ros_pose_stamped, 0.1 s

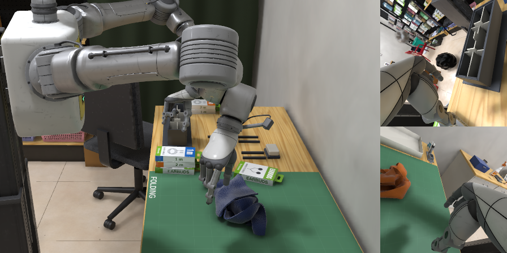R 446 -338 1014, -1 0 -100, -72 -70 1, 53, tips 11 4 134, 16 99 135, 7 47 80, -11 44 71. L 447 216 937, -22 -17 -96, 63 -78 -1, 54, tips 11 -3 134, 16 -99 136, 7 -47 80, -11 -43 71. Base. Camera 143 -1241 1636, 22 88 -43, 97 -23 2
right_pose: {position: {x: 0.4456, y: -0.3382, z: 1.0138}, orientation: {x: 0.921, y: -0.389, z: -0.002, w: 0.003}}
right_gripper: {position: 0.0529}
right_thumb: {thumb_x: 0.0109, thumb_y: 0.0038, thumb_z: 0.1342}
right_index: {index_x: 0.0162, index_y: 0.0988, index_z: 0.1353}
right_middle: {middle_x: 0.0066, middle_y: 0.0469, middle_z: 0.0802}
right_ring: {ring_x: -0.0110, ring_y: 0.0438, ring_z: 0.0710}
left_pose: {position: {x: 0.4469, y: 0.2163, z: 0.9365}, orientation: {x: 0.934, y: 0.330, z: -0.132, w: 0.043}}
left_gripper: {position: 0.0542}
left_thumb: {thumb_x: 0.0107, thumb_y: -0.0026, thumb_z: 0.1339}
left_index: {index_x: 0.0164, index_y: -0.0994, index_z: 0.1357}
left_middle: {middle_x: 0.0070, middle_y: -0.0467, middle_z: 0.0798}
left_ring: {ring_x: -0.0105, ring_y: -0.0433, ring_z: 0.0708}
base: {forward: 0.0000, left: 0.0000, turn_left: 0.000}

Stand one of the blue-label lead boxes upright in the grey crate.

right_pose: {position: {x: 0.4456, y: -0.3386, z: 1.0136}, orientation: {x: 0.921, y: -0.389, z: -0.002, w: 0.004}}
right_thumb: {thumb_x: 0.0107, thumb_y: 0.0038, thumb_z: 0.1341}
right_index: {index_x: 0.0162, index_y: 0.0982, index_z: 0.1353}
right_middle: {middle_x: 0.0066, middle_y: 0.0471, middle_z: 0.0804}
right_ring: {ring_x: -0.0110, ring_y: 0.0438, ring_z: 0.0711}
left_pose: {position: {x: 0.4589, y: 0.1785, z: 0.9335}, orientation: {x: 0.976, y: 0.207, z: -0.070, w: 0.012}}
left_gripper: {position: 0.0558}
left_thumb: {thumb_x: 0.0106, thumb_y: -0.0011, thumb_z: 0.1334}
left_index: {index_x: 0.0165, index_y: -0.1003, index_z: 0.1357}
left_middle: {middle_x: 0.0070, middle_y: -0.0467, middle_z: 0.0799}
left_ring: {ring_x: -0.0106, ring_y: -0.0435, ring_z: 0.0702}
base: {forward: -0.0001, left: -0.0001, turn_left: 0.000}
